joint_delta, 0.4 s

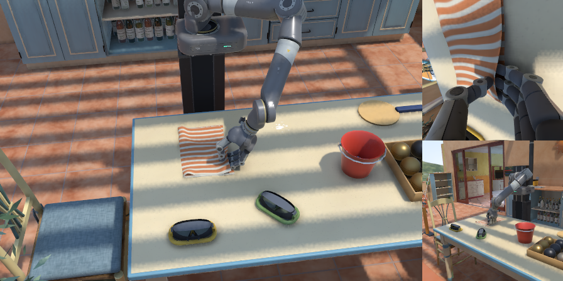R joints -58 79 -53 99 -123 -53 105, 547 29 30, -8 -49 -87, 14 86 -50, 0, tips 0 -11 175, 30 12 178, 0 11 176, -30 13 178. Torso joints 829. Camera 1703 -139 1203, -73 7 -68, 12 99 -2

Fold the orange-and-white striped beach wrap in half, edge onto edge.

R500500500500500500500515t500484501i500500500m500501502r500500500
